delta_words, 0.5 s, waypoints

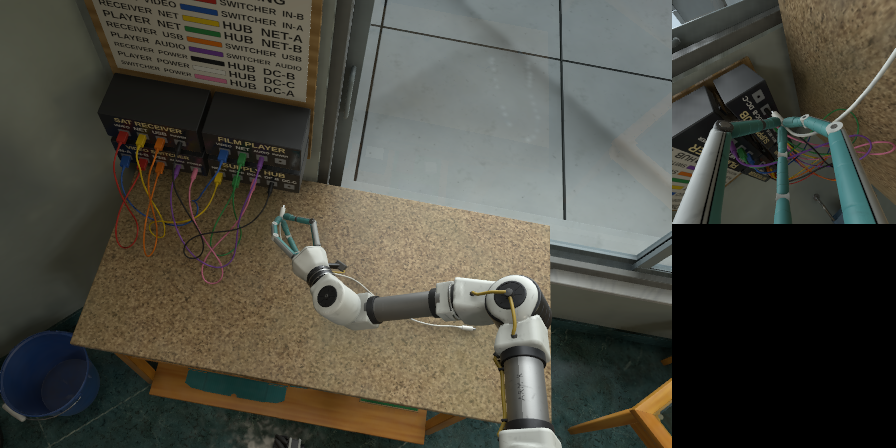R -26 1235 609, -42 39 82, -70 43 -56, 5, tips 0 -13 199, 7 1 198, -7 1 199. Base. Camera 1419, 8 89 44, 100 -8 0

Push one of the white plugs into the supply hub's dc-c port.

R right 3 away 18 tipaway 0 close 2t500500501i487499496m512498496 B500500500
